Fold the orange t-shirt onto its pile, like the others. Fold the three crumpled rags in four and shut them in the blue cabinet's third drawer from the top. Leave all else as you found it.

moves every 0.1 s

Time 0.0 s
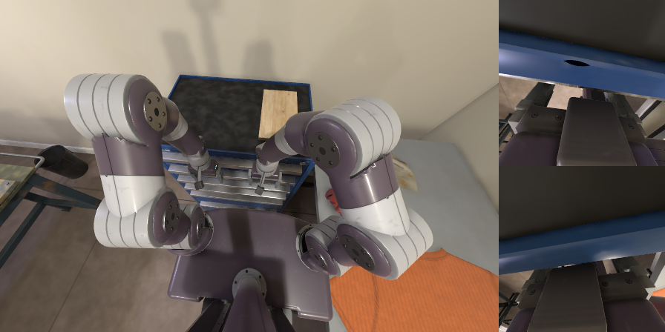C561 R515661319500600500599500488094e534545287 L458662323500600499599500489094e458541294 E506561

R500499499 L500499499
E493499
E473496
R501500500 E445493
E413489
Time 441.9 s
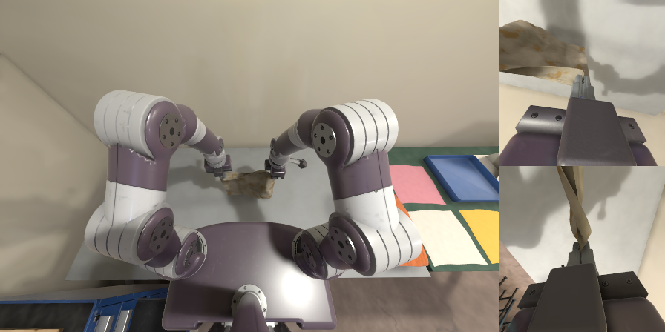C557 R527660340500600509499491600006e538548296 L471661339500600509400501491003e462545297 E500557

R499524510 L500523512
R500523513 L500523514
R500522516501500500500 L500522516
R500521517502500500500 L499520518502500501500
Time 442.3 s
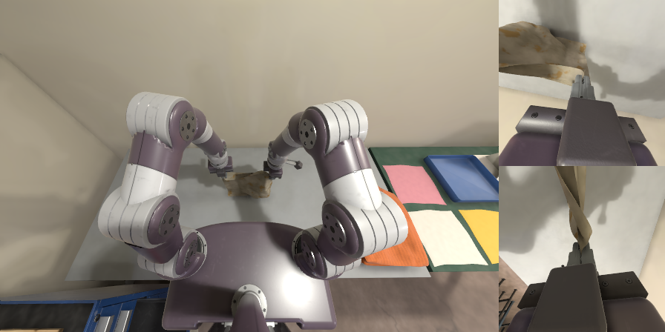C557 R526670345500600508499492600006e536555304 L472671345500600508400501491003e464552307 E500557

R500520519 L499520520
R500519520 L499519520
R500519521 L499519521501499500500
R500520521 L499519521
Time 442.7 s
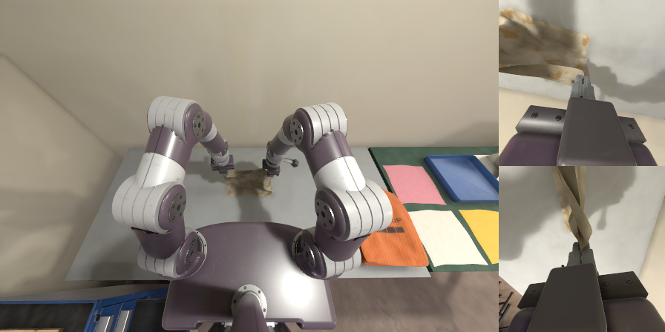C557 R526679354500600509499491600006e535563313 L471680353500600510400501490003e465561315 E500557

R500520521502500500500 L500519521502500500500
R500519520503500500500 L500518521
R500519520 L499518521502500500500
R500519520502500501500 L499518521502500500500
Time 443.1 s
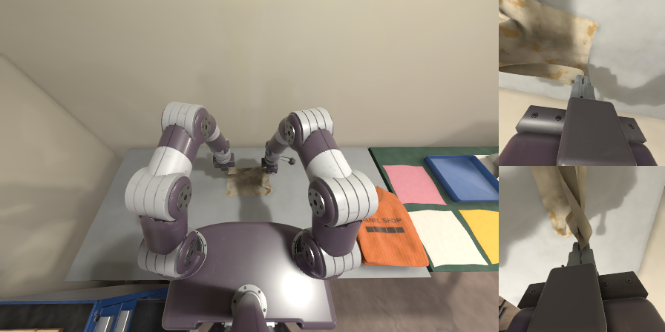C557 R526686361500599511499489599006e534571320 L471687361500599511400501490003e465569322 E500557

R500519521502500501500 L499518521503500500500
R500518522502500500500 L500518522
R500518522503500500500 L500517522502500500500
R500517522503500500500 L499516522503500500500
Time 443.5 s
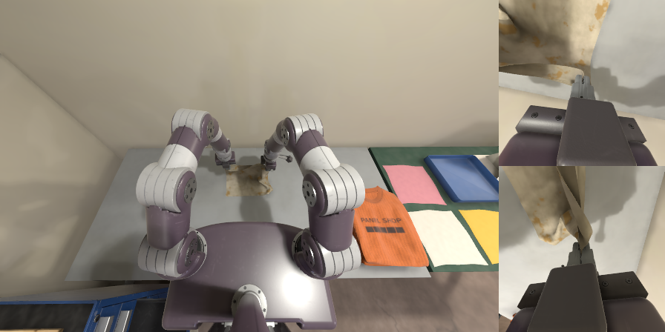C557 R526695372500599513499487599006e534581326 L471696371500599513400501490003e465578328 E500557

R500516521503500500500 L499515522
R500514521503500500500 L499514521503500501500
R500511517 L500510517
R500508512502500500500 L500507512502500500500
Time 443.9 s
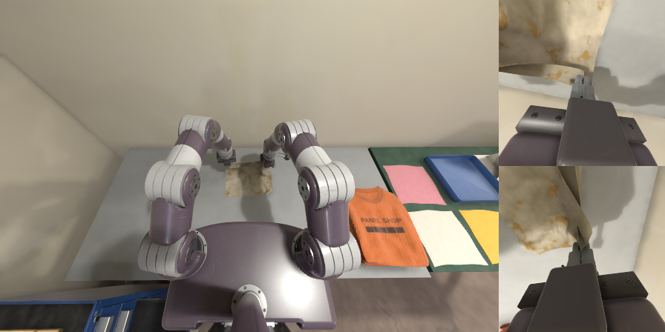C557 R526702381500599516499484599006e534589330 L471702380500599516400501491003e465587332 E500557

R501504505 L500503507
hold
R500499499
hold
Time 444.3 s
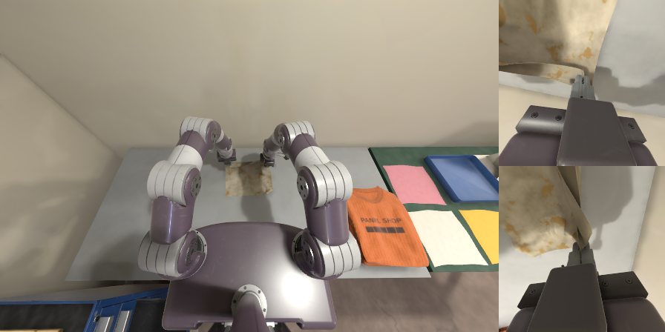C557 R526703382500599517499483598006e534591331 L471703382500599517400502491003e465588333 E500557

R500499499 L499498498
R501499496500501500500 L500496495
R501499491501502501500 L501494491499500500500
R501499486502504501500 L502492485497501500500
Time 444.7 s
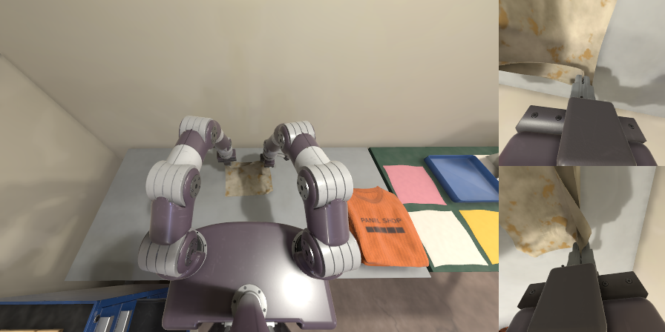C557 R526703381500598517500483598006e534590330 L471702380500599517400502491003e465587332 E500557

R502498484502505501500 L502491481496502501500
R502499482502505501500 L503492478496502501500
R502499482502506501500 L503495477497502500500
R502500483501506502500 L503499477498501500500
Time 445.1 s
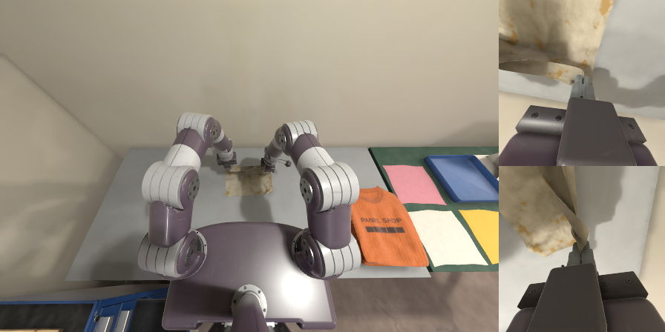C557 R527703374500598521509480598006e534587328 L472699372500599512400501493003e466582330 E500557

R502501484501506502500 L503502478
R503504484501507501500 L504506478
R503506485501507501500 L504508479
R502507486502507502500 L503510478501500500500
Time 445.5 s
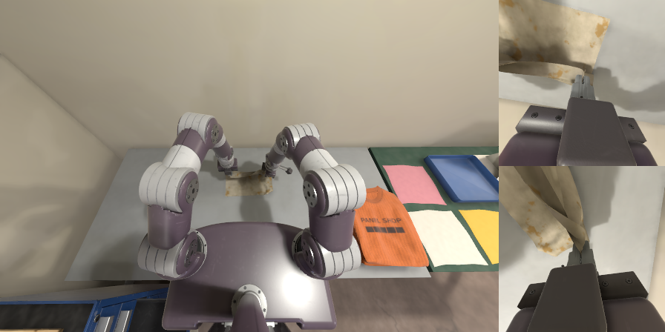C557 R528705368500598522518478596006e534587324 L474702363500599511400500493003e468581328 E500557

R502507486502506502500 L503511479
R502508486501506501500 L503511480
R502508486501506501500 L503511481
R502509487501505501500 L503513482
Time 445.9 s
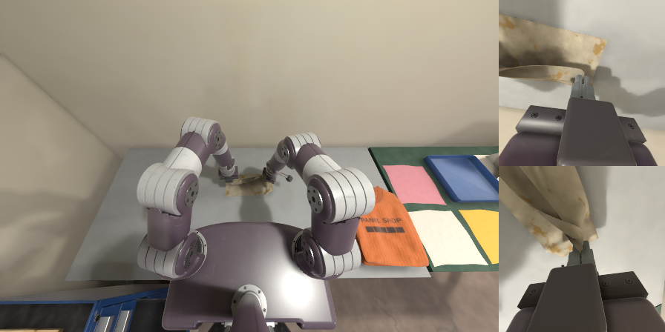C557 R529708363500597524528477593006e535590318 L475707355500599512400501493003e469583325 E500557

R502510488501505502500 L502514483501500500500
R501510488501505502500 L502515484
R501509489501504501500 L502515486
R501508491501503500500 L501512489
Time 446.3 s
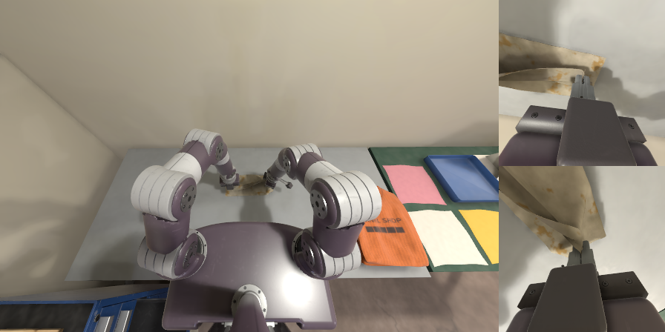C557 R530713358499597526534476591006e536595313 L476713349500599513400501493003e470589321 E500557

R501506494500502500500 L501509491
R500503497
R500501498500501501500 L500501498
hold
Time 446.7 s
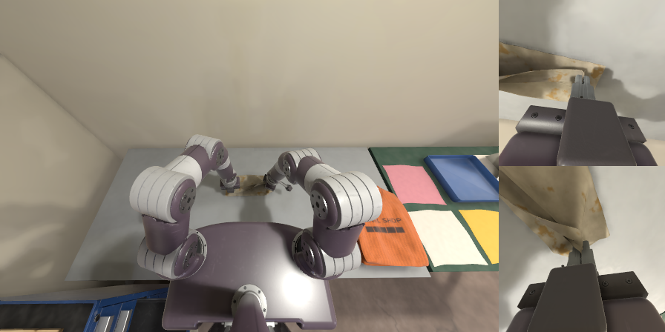C557 R530715357500597526536476590006e537597312 L476716347500599513400501493003e470592319 E500557

hold
hold
R500500499 L500501499
R500503498 L500504498
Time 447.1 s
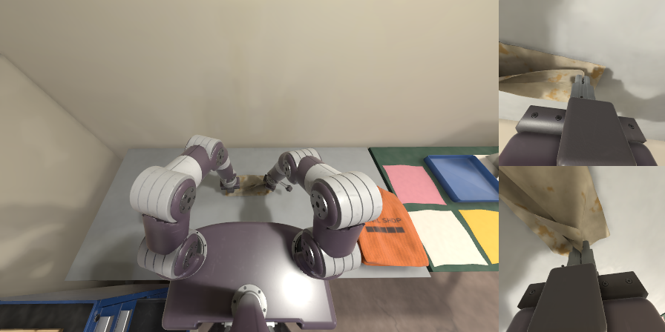C557 R530715357499597526537476590006e537597312 L476716347500599513400501493003e470592319 E500557

R500506497 L500508496
R500507497 L500509495
R501506497 L500508496
R500504497500500500507 L499506497501500500509
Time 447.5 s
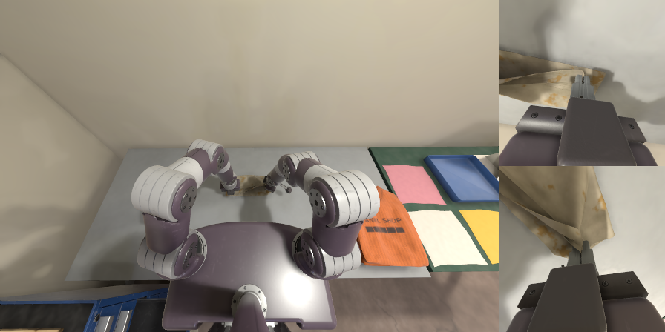C557 R530718356499597525537477590009e537600311 L476720345500599513400501493003e470596318 E500557

R499501496 L497502498
R498499493500500500513 L494499498500500500512
R497498492 L493498499
R497498491500500500514 L493498499500500500512
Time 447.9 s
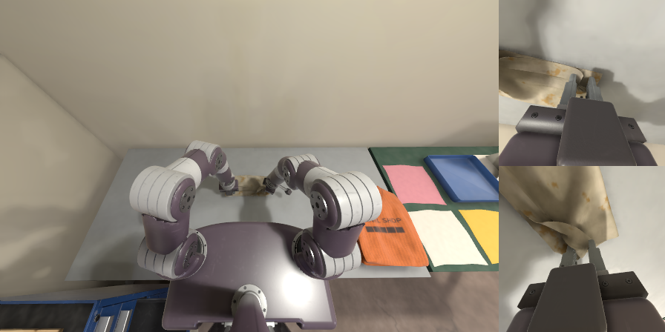C557 R529718354499597525537477590026e537600309 L474720345500599513400501493022e469596318 E500557

R497498492 L493498499
R497497491 L494497499
R497494491 L496494499
R497490490 L498489499
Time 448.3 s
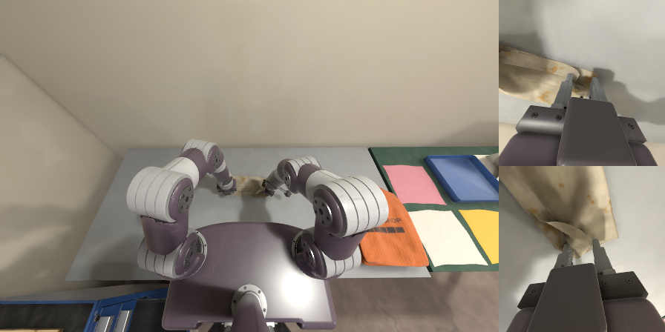C557 R528716350499597525537477590040e536599306 L472718345500599513400501493034e467595318 E500557

R497480492 L500480499
R498473494 L500473499
R499475497498502500500 L498476498499497500500
R500481499495504500500 L496483498498493500500
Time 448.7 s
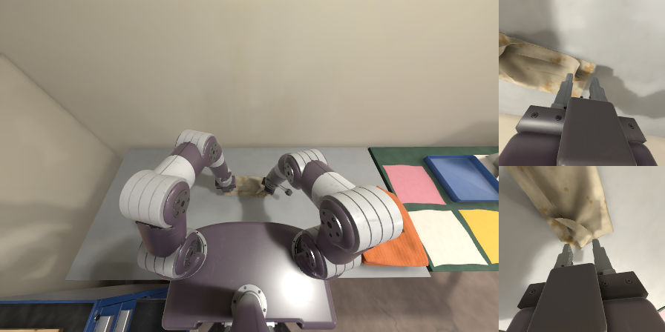C557 R527707349500597524538478590040e536590305 L471709345500599512400501490034e467586318 E500557

R500481502492506500500 L493484499496489499500
R500478502490508501500 L491481499495486499500
R500478501490509501500 L490482497495486499500
R501481500491509500500 L491483496495486499500
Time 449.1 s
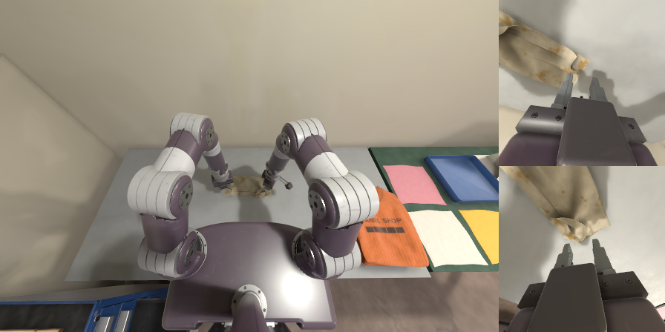C557 R527698349500599511549490587040e533577318 L468702344499600506404501472034e466577323 E500557

R501484499491509500500 L491483495495486499500
R501489499492509501500 L490484495496484499500
R499493500494510501500 L490486497497483499500
R498495502496512501500 L489487498498482499500
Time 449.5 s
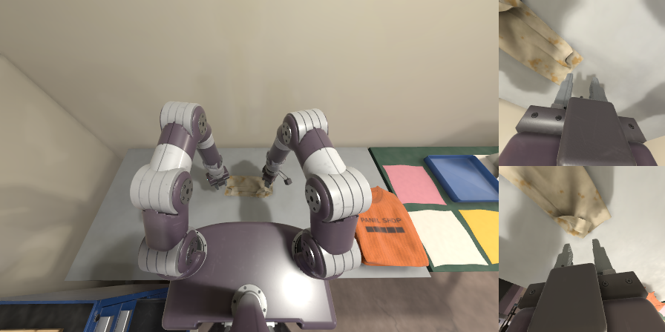C557 R527694349500600500561500579040e533573322 L464695343500600500414500450034e462570326 E500557

R498496503499512500500 L488488498499481500500
R497497502500512500500 L488488498500481500500
R496498502500512500500 L489488497500481500500
R495498503500512500500 L489488496500482500500
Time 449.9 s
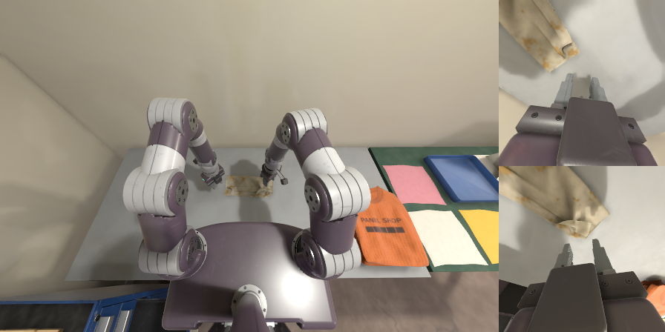C557 R526693350500600500573500569040e533573322 L459691342500600500429500430034e458566323 E500557

R494498503500512500500 L488488496500482500500
R492498502500512500500 L488489496500481500500
R492498502500512500500 L489490496500481500500
R491498502500512500500 L489490495499482500500
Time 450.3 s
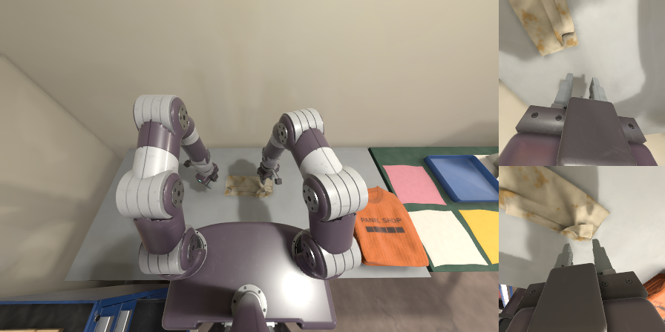C557 R522693352500600500585500553040e531573322 L454686341500600500453500412034e454562320 E500557

R490498502500512500500 L489490494500482500500
R489498502501512500500 L489491494500482500500
R489498502501512500500 L488492494500482500500
R488498501500512500500 L488493494500481500500
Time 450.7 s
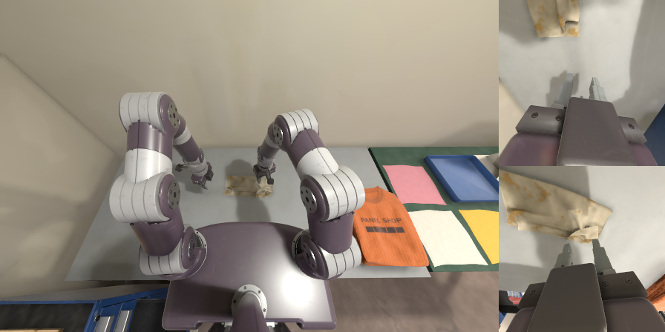C557 R518692353500600500593500537040e528574322 L449683339500600500479501402034e451559318 E500557

R487499501500512500500 L489493493500481500500
R486499501500511500500 L489494493499482500500
R486499501500511500500 L489494493499482500500
R485499502500512501500 L489495493500482501500
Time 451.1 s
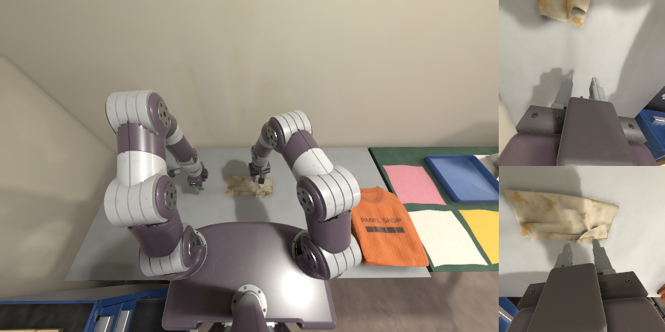C557 R512692354500600500598500520040e525574322 L444680337500600500506500400034e447556315 E500557

R484499502500512501500 L489496492500481501500
R485499500500511500500 L490497492500482500500
R486499500501510500500 L490498493500485500500
R489499500501508500500 L492498494500488500500
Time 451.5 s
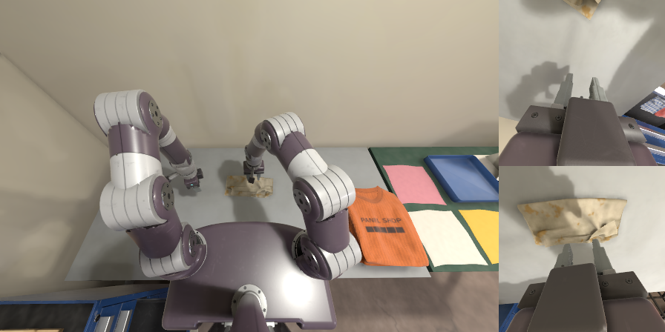C557 R505692355500600500600500504040e521576321 L440680334500600500530500405034e444555313 E500557

R493499500500505500500 L495499496500492500500
L499499498500496500500
R500499499500501501500
hold
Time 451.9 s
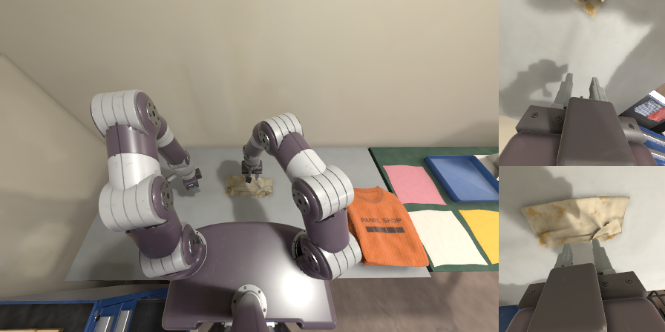C557 R504692355500600500600500501040e520576321 L439680333500600500535500406034e443555313 E500557

hold
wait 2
R501500500
hold
R501499499
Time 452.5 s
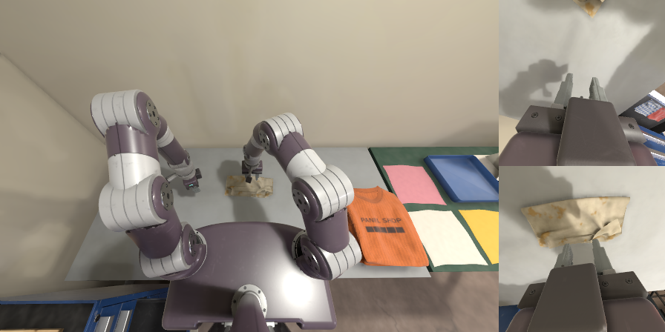C557 R504692355500600500600500501040e520576321 L439680333500600500535500406034e443555313 E500557

hold
R501499499
hold
R507502502
R514505505500500500497
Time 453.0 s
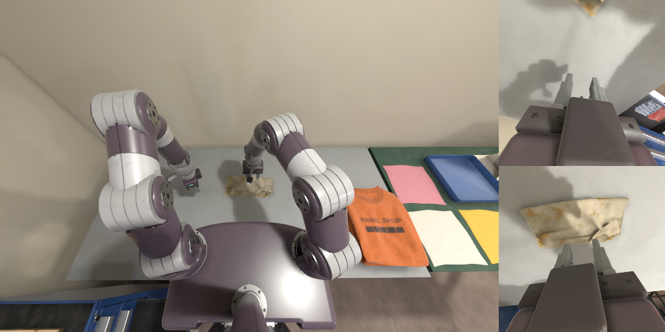C557 R506693356500600500600500501040e521576322 L439680333500600500535500406034e443555313 E500557

R521511508
R526516511500500500496
R528521511
R527523511501500500497
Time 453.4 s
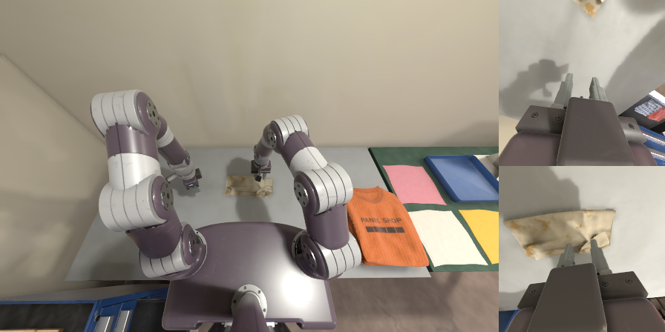C557 R514699360500600499600500501033e526582327 L439680333500600500535500406034e443555313 E500557

R523525507
R519527504
R515528502
R512529500
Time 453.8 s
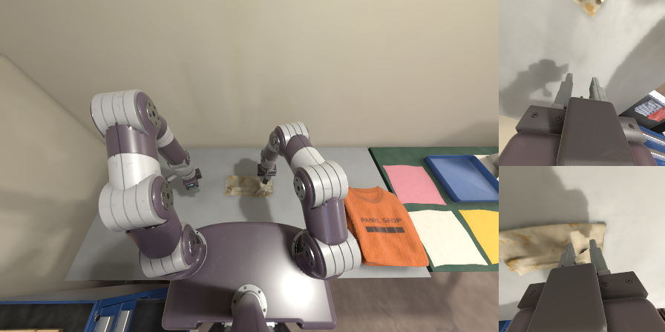C557 R523711363500600499600500501030e531592331 L439679333500600500535500406034e443555313 E500557

R508526499
R505520498
R502511499
hold
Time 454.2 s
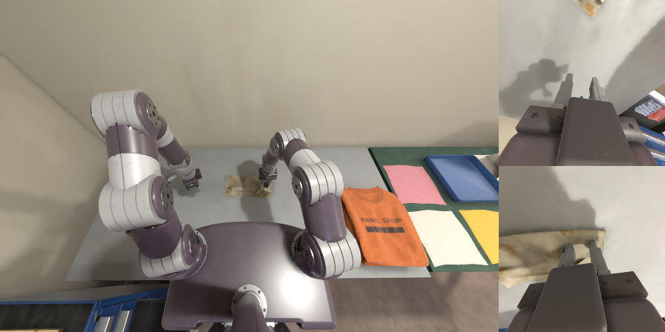C557 R525720363500600500600500501030e532600333 L439680333500600500535500406034e443555312 E500557

hold
hold
hold
R500499495
R501498491
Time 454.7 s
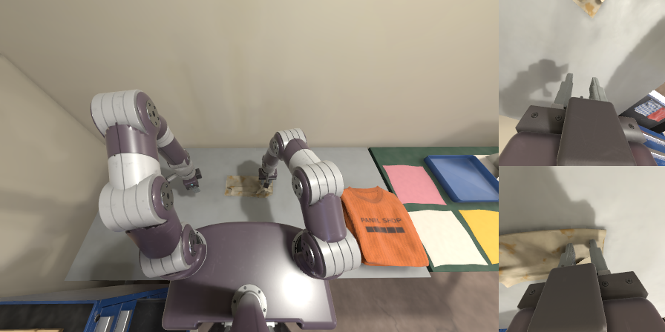C557 R525720361500600500600500501030e532600333 L439680333500600500535500406034e443555312 E500557

R501498486
R501498482
R501498479
R501498479
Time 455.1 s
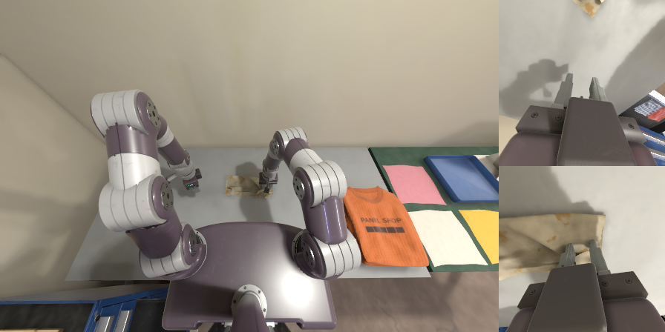C557 R525719354500600500600500501030e531597331 L439680333500600500535500406034e443555313 E500557

R502499479
R502499478
R502499476
R502498476
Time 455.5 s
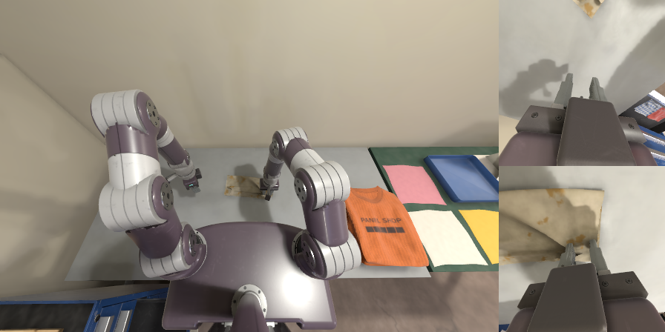C557 R526719345500600500600500501030e530594329 L439680333500600500535500406034e443555313 E500557

R502498477
R501497479
R500494484e497494492
R498491488e497492491
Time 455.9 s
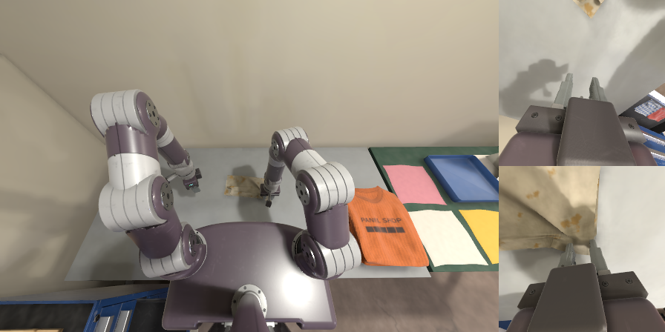C557 R526717338500600500600500501030e529592327 L439679333500600500535500406034e443555313 E500557

R495486491e496487490
R492481493
R491481496
R490483498500500500503
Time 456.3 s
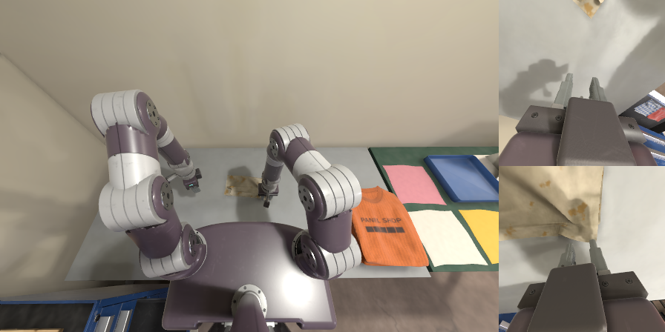C557 R523710335500600500600500501032e527586323 L439680333500600500535500406034e443555313 E500557

R490486501
R490487503
R489487505
R488487506500500500503
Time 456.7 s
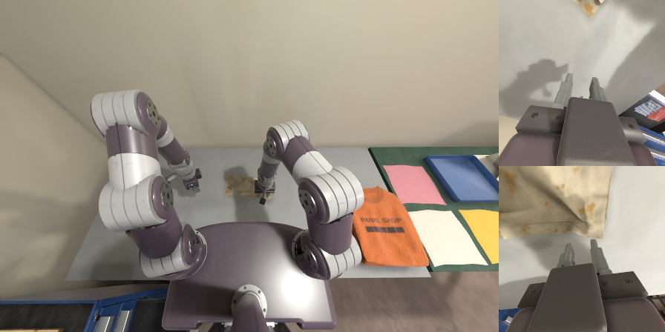C557 R518705337500600500600500501036e525581320 L439679333500600500535500406034e443555313 E500557

R488488508
R488489509
R487490511
R486491514500500500504
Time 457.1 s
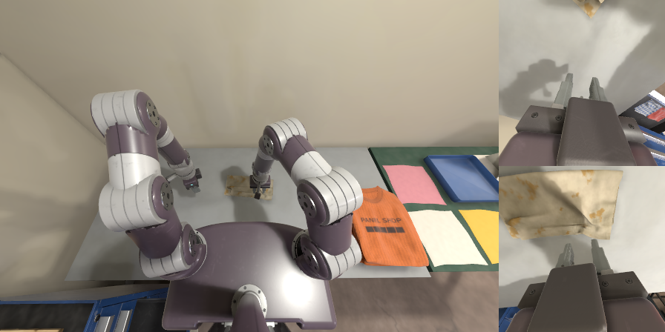C557 R512700342500600500600500501040e522578319 L439679333500600500535500406034e443555313 E500557

R486492516
R486492517
R485494518
R486495519
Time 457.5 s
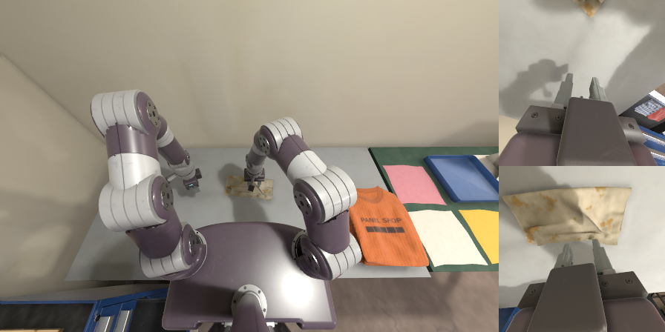C557 R507698348500600500600500501040e520578320 L439679333500600500535500406034e443555313 E500557

R489496516
R492497512500500500503
R496499506
R499499501
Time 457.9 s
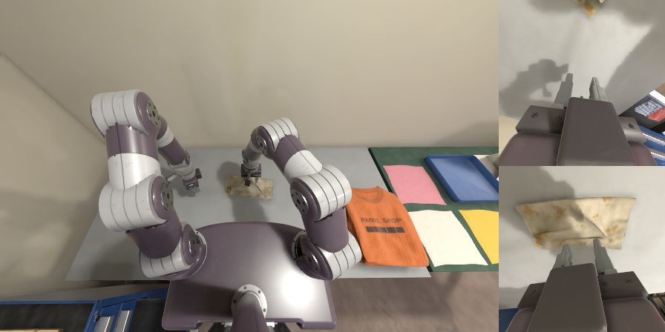C557 R503697353501600499600499501043e518580321 L439680333500600500535500406034e443555313 E500557

hold
hold
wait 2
R499504500
R498509500500502500500
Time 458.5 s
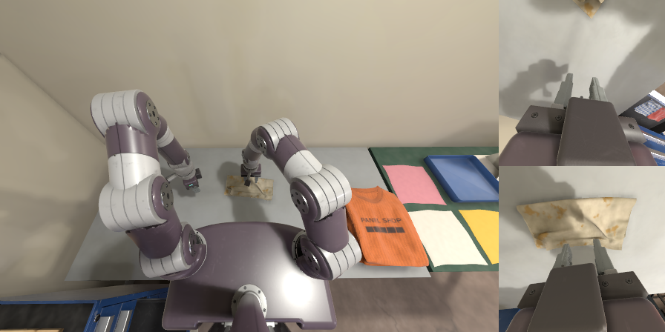C557 R502697354500600500600500501043e518581322 L439679333500600500535500406034e443555313 E500557

R497515500500504500500
R497519500500504501500
R497521500500504501500
R498522500501505500500
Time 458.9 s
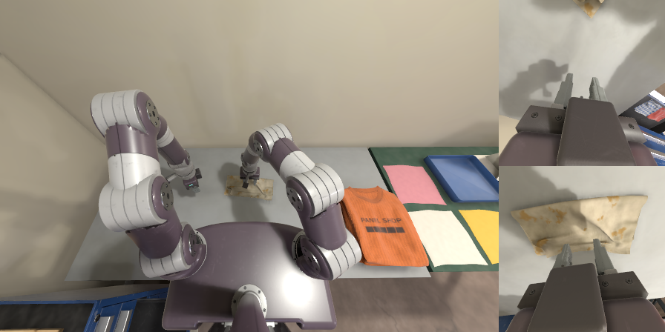C557 R501705354500600499600500495043e516588324 L439679333500600500535500406034e443555313 E500557

R498522499501505500500
R499522499500504500500
R500522499500503500500
R501521499
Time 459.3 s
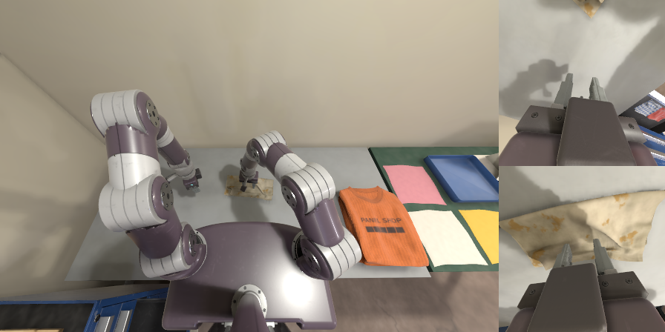C557 R500715354500600499599499489043e515597326 L439679333500600500535500406034e443555313 E500557

R501516499
R501511499
R501506499
R501501499501500501497
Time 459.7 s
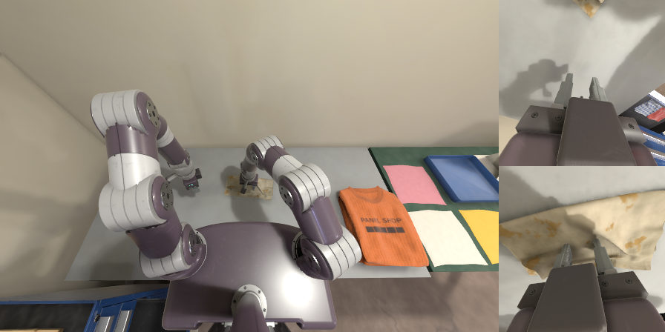C557 R500720354500600500599500489043e514601327 L439679333500600500535500406034e443555313 E500557

R501501499500500500496
R501501499500500500500
R501500499500500500503
hold
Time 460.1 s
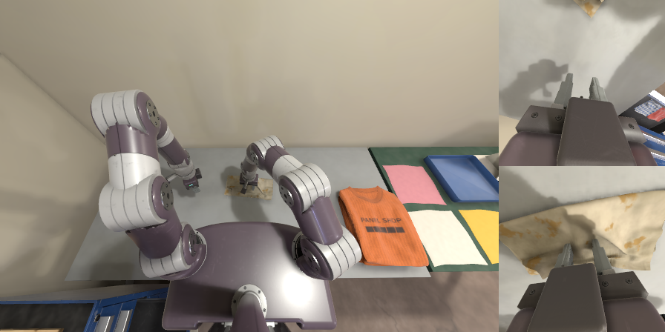C557 R500721355500600500599500489041e515601327 L439680333500600500535500406034e443555313 E500557

hold
hold
R501501499
R501502499500500500490
R501502499500500500490
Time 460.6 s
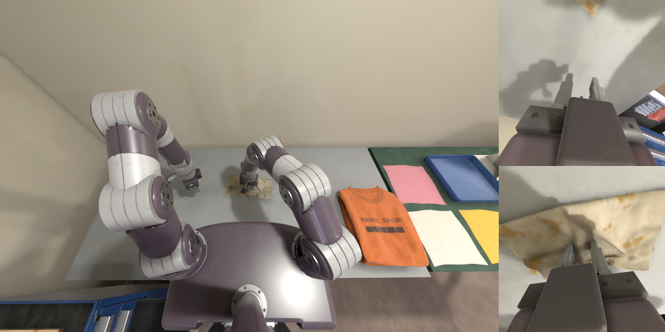C557 R500721355500600500599500489032e515601327 L439679333500600500535500406034e443555313 E500557

hold
R501502499500500500504
R501502499500500500496
R501502498500500500490
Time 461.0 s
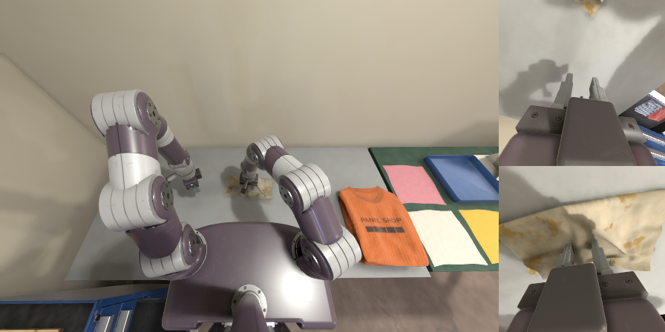C557 R500721355500600500599500489026e515601327 L439680333500600500535500406034e443555313 E500557

R501502498500500500490
R501502498500500500504
R501502498500500500496
R501502498500500500490
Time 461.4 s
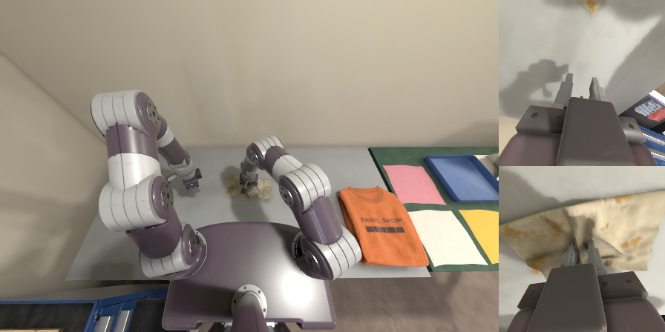C557 R500721355500600500599500489020e514601327 L439680333500600500535500406034e443555313 E500557

hold
R502502498499500500504
R502502498499500500497
hold
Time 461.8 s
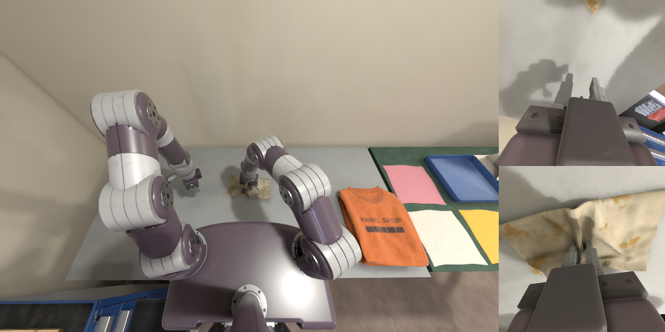C557 R500721355500600500599500489017e515601327 L439679333500600500535500406034e443555313 E500557

hold
hold
R501502499500500500492
hold
